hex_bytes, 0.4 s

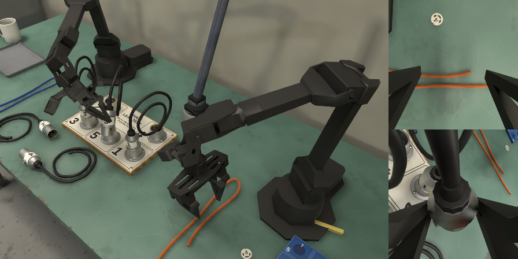R -246 618 710, 59 75 -29, 23 -50 -83, 40. L 33 637 431, 18 97 -16, -69 1 -72, 66. Camera 794, 0 68 73, 100 -1 0

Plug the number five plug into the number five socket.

7DB58F77684589DD6378D800800800800800800007
